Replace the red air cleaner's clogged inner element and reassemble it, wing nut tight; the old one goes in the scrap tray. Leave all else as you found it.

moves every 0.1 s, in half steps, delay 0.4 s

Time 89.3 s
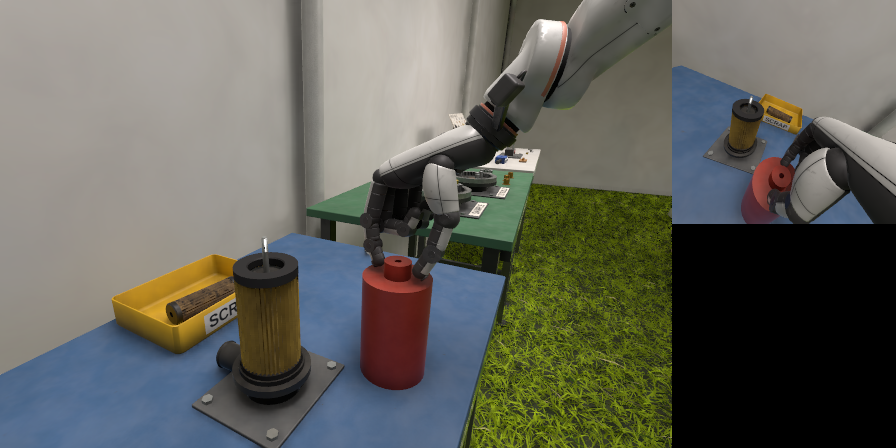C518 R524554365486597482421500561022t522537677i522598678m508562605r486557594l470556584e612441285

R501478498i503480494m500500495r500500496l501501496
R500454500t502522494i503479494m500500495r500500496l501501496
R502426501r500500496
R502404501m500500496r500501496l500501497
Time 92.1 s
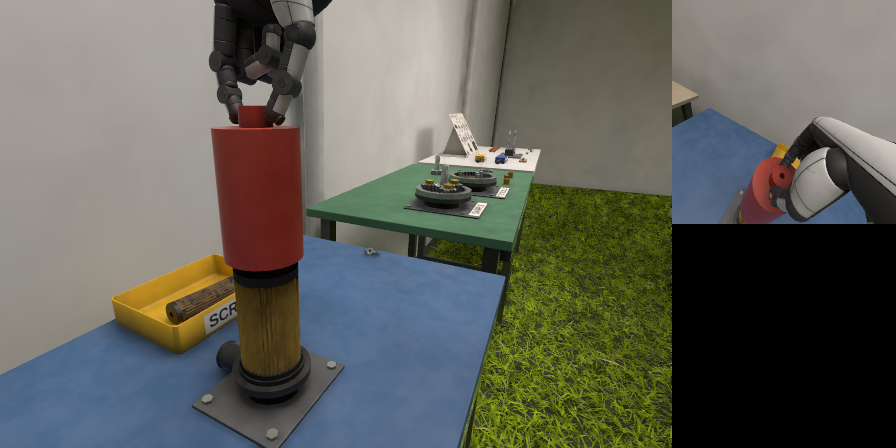C518 R480503354490597480411500546016t521541676i521593678m509564589r486560580l469560572e601442293

R504540498
R503550499
R503566499
R503582499
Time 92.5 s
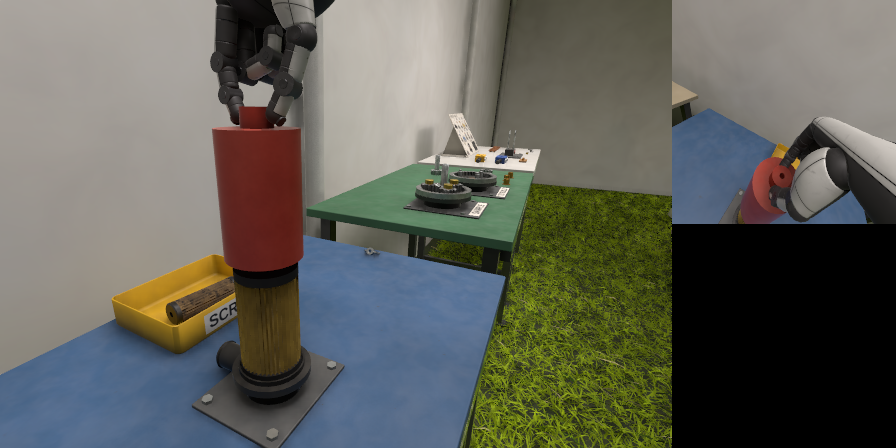C518 R480505354490597480411500546016t522541676i521593678m509564589r486560580l469560572e601442293

R503580499
R502566501
R504544500
R504528500
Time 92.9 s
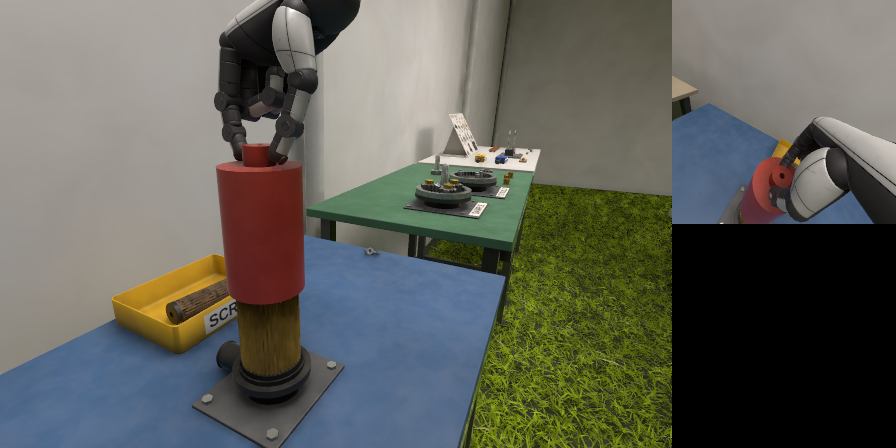C518 R481518354490597480411500546016t522541676i521593678m509564589r486560580l469560572e600442294

R503518499
R503518499
R503520499
R502520501
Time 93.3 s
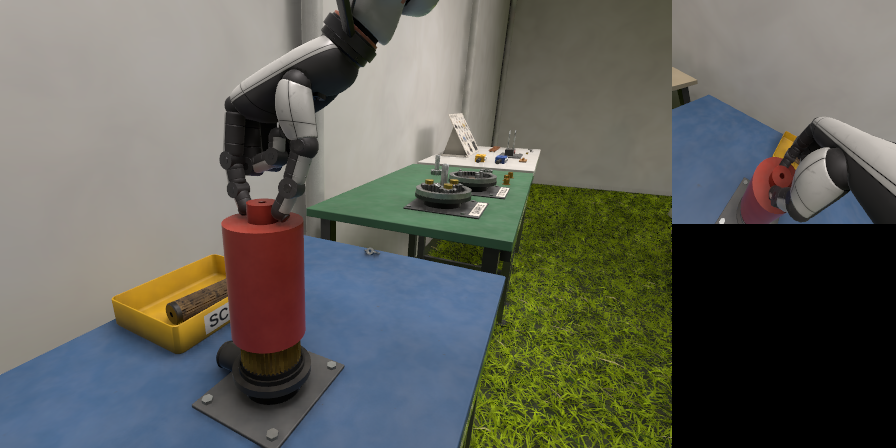C518 R481532354490597480411500546016t522541676i521593678m509564589r486560580l469560572e598443296

R503520499
R503520499
R503512499
hold
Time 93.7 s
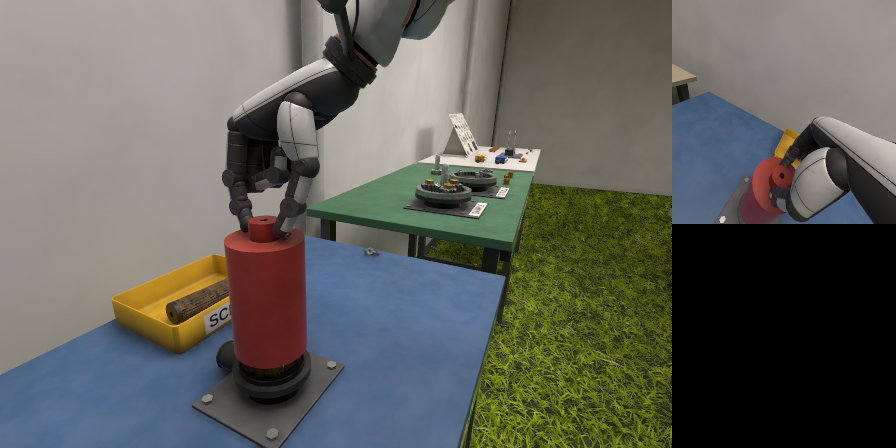C518 R481537354490597480411500546016t522541676i521593678m509564589r486560580l469560572e597443297

hold
hold
hold
R502498501
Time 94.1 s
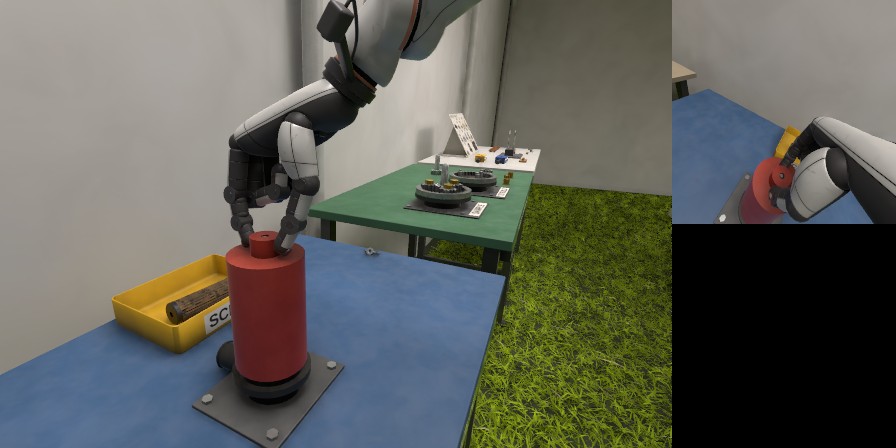C518 R481541354490597480411500546016t522541676i521593678m509564589r486560580l469560572e596443297

hold
R502502501
R502504501
R502508501
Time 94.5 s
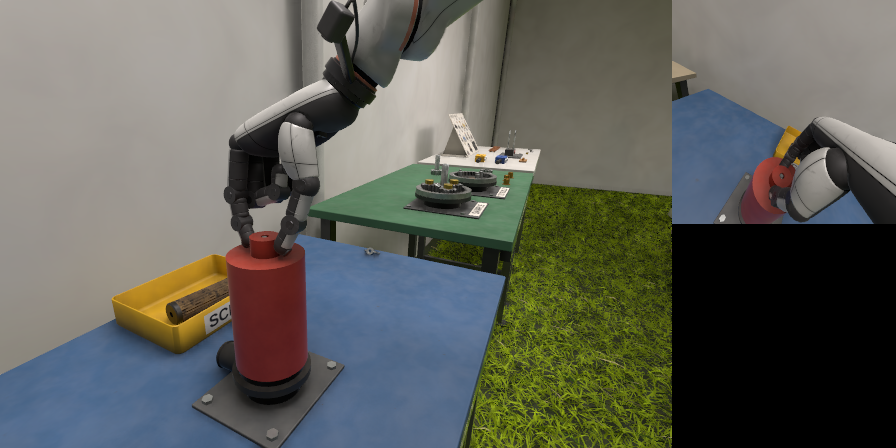C518 R481541354490597480411500546016t522541676i521593678m509564589r486560580l469560572e596443297

R502510501t500516496i502483496r500501499
R503506499t500506499i501494499
R503502499t500499500i500501500r500499500
Rt500499500i500501500r500499500
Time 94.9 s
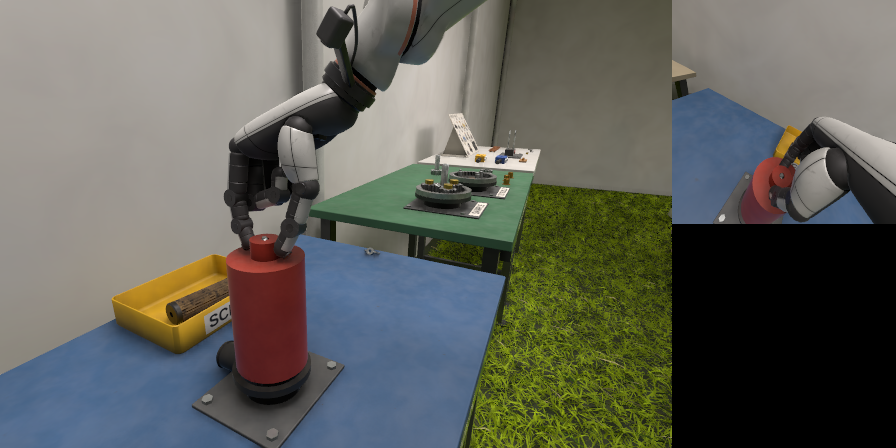C518 R481543354490597480411500546016t522541676i521593678m509564589r486560580l469560572e595443298

Rt500499500i500502500
Rt500498500i500502500
Rt500494500i500506500m500499502r500500502l500499502
Rt500490500i500507500m500499508r500499505
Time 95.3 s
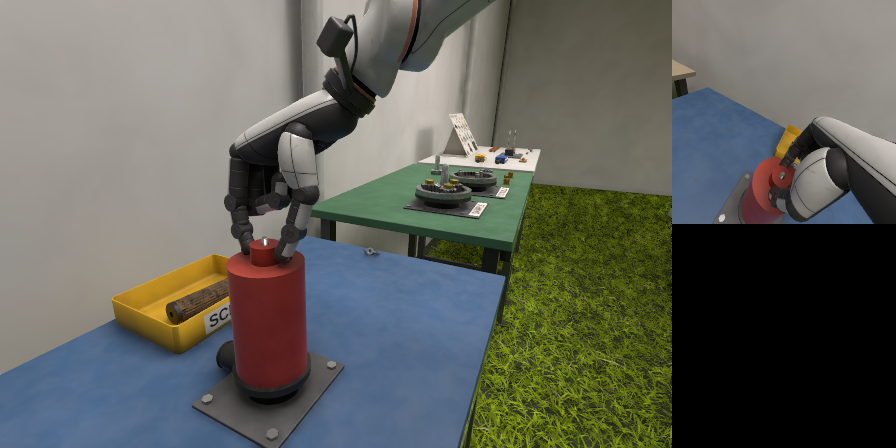C518 R480544354489597480411500546019t522539677i521595678m509564589r486560580l469560572e595443298

Rt500490500m500499508l501497507
Rt500493500m500500509r500498509l501499504
R501486498t500494500i500502500m499499508l501498507
R502458501t500493500i500504500r500499506l501499506
